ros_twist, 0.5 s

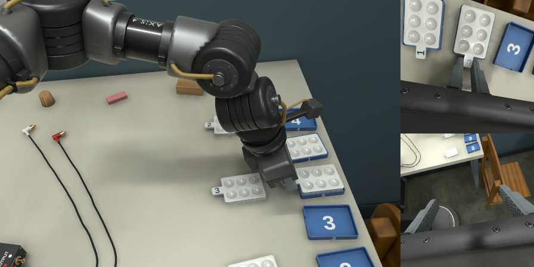R 522 -36 1160, 2 73 -68, 100 0 3, 110. L 530 554 874, 39 1 -92, 4 -100 0, 14. Camera 384 170 1414, -1 69 -72, 100 -6 -7

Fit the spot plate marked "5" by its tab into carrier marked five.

right_twist: {linear: {x: 0.000, y: 0.000, z: 0.000}, angular: {x: 0.00, y: 0.00, z: 0.00}}
right_gripper: {position: 0.110}
left_twist: {linear: {x: 0.001, y: 0.000, z: -0.010}, angular: {x: 0.00, y: 0.00, z: 0.00}}
left_gripper: {position: 0.000}
